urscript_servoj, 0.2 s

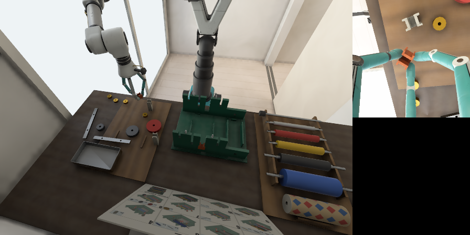R joints 109 52 -120 84 -76 74 -114, 572 -287 83, -4 4 -100, 78 -62 -6, 16, tips 0 -22 203, 10 5 199, -10 5 199. Torso joints 311. Base. Camera 1109 58 644, -61 -17 -77, -22 97 -4
servoj([1.9029, 0.9030, -2.0984, 1.4725, -1.3202, 1.2938, -1.9923])
rq_move(231)
set_thumb([0.000, -0.022, 0.203])
set_index([0.010, 0.005, 0.199])
set_middle([-0.010, 0.005, 0.199])
set_torso([0.311])
set_base([0.000, 0.000, 0.0000])

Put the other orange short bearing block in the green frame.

servoj([1.9841, 0.8634, -2.0608, 1.4938, -1.2844, 1.3972, -1.9615])
rq_move(253)
set_thumb([0.000, -0.008, 0.199])
set_index([0.008, -0.006, 0.197])
set_middle([-0.008, -0.006, 0.197])
set_torso([0.312])
set_base([0.000, 0.000, 0.0002])
